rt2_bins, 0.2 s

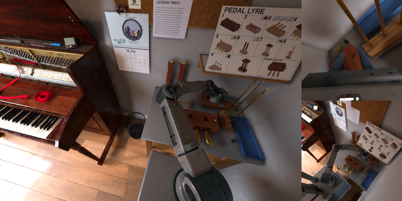R 645 -214 98, 7 -79 -61, -83 30 -47, 42. Base. Camera -3 172 722, 62 18 -76, 28 -96 0

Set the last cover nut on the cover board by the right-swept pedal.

0 146 105 123 130 152 144 158 128 128 128
